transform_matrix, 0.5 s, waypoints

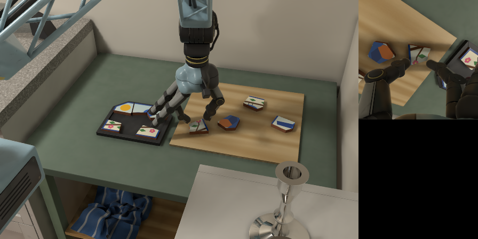R 653 -262 830, -1 0 -100, -48 88 1, 36, tips 0 -31 176, 30 125 157, 0 29 178, -30 123 158. Camera -246 -537 1587, 73 27 -63, 32 -95 -3
matrix: -0.876 -0.481 -0.010 0.653 -0.481 0.876 0.000 -0.262 0.009 0.005 -1.000 0.830; gripper: 0.036; thumb: 0.000 -0.031 0.176; index: 0.030 0.125 0.157; middle: 0.000 0.029 0.178; ring: -0.030 0.123 0.158

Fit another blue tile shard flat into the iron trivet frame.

matrix: -0.881 -0.473 -0.003 0.649 -0.473 0.881 -0.006 -0.261 0.006 -0.004 -1.000 0.824; ring: -0.030 0.126 0.156
